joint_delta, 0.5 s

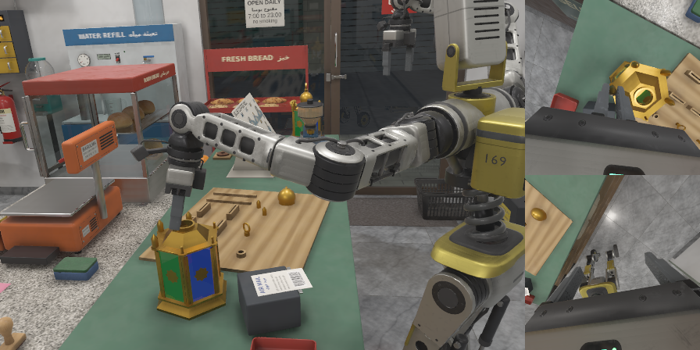R joints 154 37 -126 90 -43 101 -139, 388 -216 416, 0 0 -100, 0 -100 0, 110. L joints 77 101 -63 81 -101 96 32, 284 677 226, 8 23 -97, 81 -58 -7, 13. Torso joints 463. Base. Camera -445 1040 603, 73 -59 -34, -64 -76 -5

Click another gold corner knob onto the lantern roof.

R500501500500500500500500 L493519486476574462243487 B500500500
